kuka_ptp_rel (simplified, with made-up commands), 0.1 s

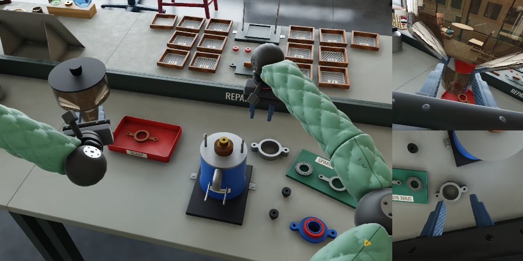R joints 103 36 -97 77 -81 92 39, 934 -230 225, 1 -1 -100, -4 100 -1, 42. L joints 133 36 -121 137 -138 109 -58, 668 180 371, 86 48 -16, 49 -87 0, 47. Torso joints 506. Base. Camera 103 -318 1016, 65 24 -72, 31 -95 -4

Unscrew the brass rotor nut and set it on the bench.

R: PTP_REL {A1 1.01, A2 0.27, A3 -0.18, A4 1.68, A5 1.10, A6 0.29, A7 11.39}
L: GRIP(37.4)
